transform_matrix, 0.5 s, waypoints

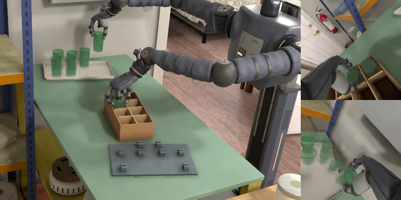R 471 -656 967, 1 1 -100, 44 -90 -1, 45, tips 15 15 124, 24 75 125, 6 75 125, -10 41 57, -21 41 51. L 621 -146 889, -1 -1 -100, -97 22 0, 39, tips 15 -19 124, 24 -73 125, 6 -72 125, -10 -43 56, -22 -42 51. Base. Camera 1432 1296 1771, -49 -74 -46, -85 51 9
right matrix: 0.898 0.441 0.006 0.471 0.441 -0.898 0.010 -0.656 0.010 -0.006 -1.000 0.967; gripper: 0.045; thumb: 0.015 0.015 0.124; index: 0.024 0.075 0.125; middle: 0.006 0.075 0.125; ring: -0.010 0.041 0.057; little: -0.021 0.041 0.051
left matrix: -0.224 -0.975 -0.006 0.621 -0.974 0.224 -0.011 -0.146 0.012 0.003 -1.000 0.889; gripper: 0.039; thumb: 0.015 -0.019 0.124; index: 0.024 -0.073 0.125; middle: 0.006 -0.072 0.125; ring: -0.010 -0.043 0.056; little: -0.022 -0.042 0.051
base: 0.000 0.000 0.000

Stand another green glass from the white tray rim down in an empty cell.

right matrix: 0.883 0.463 0.081 0.498 0.426 -0.861 0.278 -0.595 0.198 -0.211 -0.957 1.014; gripper: 0.031; thumb: 0.016 0.035 0.120; index: 0.023 0.065 0.123; middle: 0.006 0.064 0.122; ring: -0.010 0.042 0.057
left matrix: -0.221 -0.975 0.004 0.621 -0.975 0.221 -0.003 -0.145 0.002 -0.005 -1.000 0.889; gripper: 0.044; thumb: 0.015 -0.016 0.124; index: 0.024 -0.077 0.126; middle: 0.006 -0.076 0.125; little: -0.021 -0.040 0.052
base: 0.000 0.000 0.001
